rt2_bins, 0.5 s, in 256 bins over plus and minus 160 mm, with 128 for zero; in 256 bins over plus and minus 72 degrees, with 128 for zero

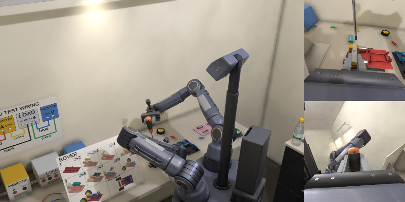R 447 -34 299, -46 85 24, 85 50 -17, 32. L 382 -34 103, 81 -30 -51, -35 -94 0, 15. Base. Camera -422 1185 1232, 50 -72 -47, -83 -56 -1

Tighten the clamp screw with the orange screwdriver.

0 108 119 128 138 118 152 254 128 128 128 128 128 128 255 128 128 128
